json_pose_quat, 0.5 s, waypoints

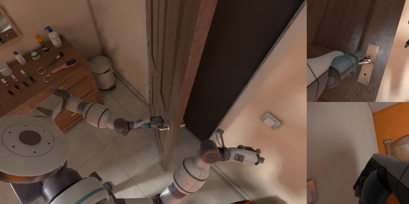R 788 -543 1214, 78 -28 -56, 2 -88 47, 0, tips 30 54 100, 26 60 154, 8 55 93. L 586 -75 941, 29 -84 -45, -90 -8 -44, 0, tips 83 -118 99, 33 -100 129, 7 -105 138. Camera 229 -407 2215, 33 36 -87, 73 -68 0
{"right": {"position": [0.788, -0.543, 1.214], "rotation": [0.216, 0.875, 0.116, 0.418], "gripper": 0.000, "thumb": [0.030, 0.054, 0.100], "index": [0.026, 0.060, 0.154], "middle": [0.008, 0.055, 0.093]}, "left": {"position": [0.586, -0.075, 0.941], "rotation": [0.184, 0.547, -0.654, 0.489], "gripper": 0.000, "thumb": [0.083, -0.118, 0.099], "index": [0.033, -0.100, 0.129], "middle": [0.007, -0.105, 0.138]}}

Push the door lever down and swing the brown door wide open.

{"right": {"thumb": [0.030, 0.055, 0.099]}, "left": {"position": [0.488, 0.009, 0.939], "rotation": [0.232, 0.490, -0.695, 0.472], "thumb": [0.083, -0.117, 0.098], "middle": [0.007, -0.102, 0.137]}}
